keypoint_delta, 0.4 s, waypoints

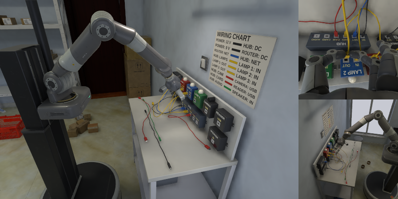R 213 494 1023, 48 84 24, -28 -11 95, 8, tips 0 -19 158, 30 92 177, 0 13 161, -30 92 177. Camera 671, 0 45 89, 100 1 0

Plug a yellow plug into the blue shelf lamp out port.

R504499500499499508503501493t500508495i500502499m500489494r500501500
